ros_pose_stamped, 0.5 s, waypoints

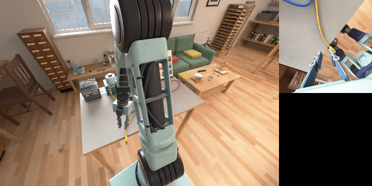R 332 9 99, -15 17 -97, -74 -67 0, 29. Base. Camera -10 92 704, 62 -38 -69, -52 -85 0
pose: {position: {x: 0.3318, y: 0.0086, z: 0.0987}, orientation: {x: -0.908, y: 0.402, z: 0.106, w: 0.049}}
gripper: {position: 0.0287}
base: {forward: 0.0000, left: 0.0000, turn_left: 0.000}

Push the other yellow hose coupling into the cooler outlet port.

pose: {position: {x: 0.2910, y: 0.0135, z: 0.0697}, orientation: {x: -0.965, y: 0.235, z: 0.113, w: 0.027}}
base: {forward: -0.0003, left: 0.0001, turn_left: 0.000}
